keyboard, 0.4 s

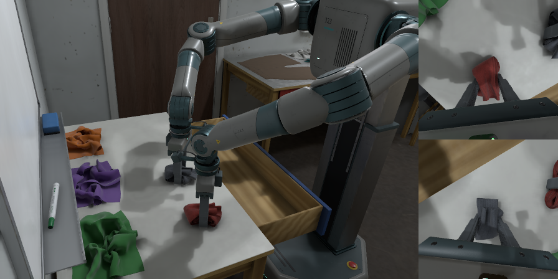R -69 676 926, 0 100 0, -20 0 -98, 48. L 18 676 731, 0 100 0, 4 0 100, 52. Base. Camera 1469, 2 49 87, 100 -5 0

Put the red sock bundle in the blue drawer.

R> x3 L> s1 x3
